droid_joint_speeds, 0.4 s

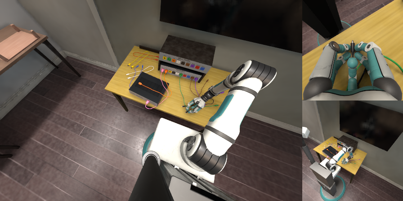R joints 12 61 99 -162 -65 153, 406 3 776, -59 41 -69, 80 16 -58, 22, tips 0 -22 147, 21 -7 146, 8 11 146, 12 -17 93, -13 -4 146. Torso joints 714. Base. Camera -1 209 1637, 39 16 -91, 37 -93 0

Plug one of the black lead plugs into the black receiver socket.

[-0.03, -0.02, 0.05, -0.01, 0.03, -0.02, 0.84, 0.000, 0.000, 0.000, 0.000, 0.000, 0.000, 0.000, 0.000, 0.000, 0.000, 0.000, 0.000, 0.000, 0.000, 0.000, 0.000, 0.000, 0.000, 0.000]
